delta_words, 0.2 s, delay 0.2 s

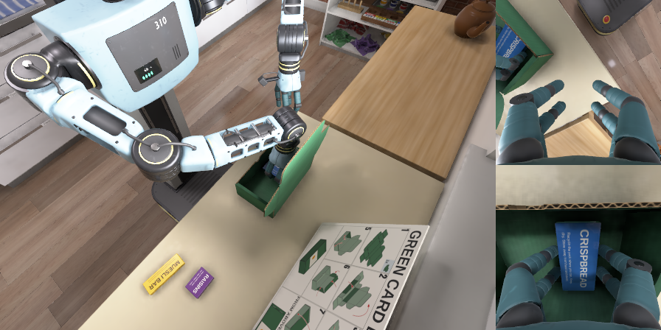R 75 676 394, 0 100 0, 62 0 79, 52, tips 18 -34 131, 19 34 131, -19 34 131, -19 -34 131. L 100 590 587, 3 99 -14, -20 14 97, 39, tips 19 28 131, 19 -28 131, -19 -27 131, -19 28 131. Base. Camera 1443, -4 85 53, 100 5 0

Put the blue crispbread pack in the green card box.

R down 8 tipaway 0 open 2t500498500i500502500m500502500r500498500 L right 0 open 1i500500500m500500500r500500500 B500500500
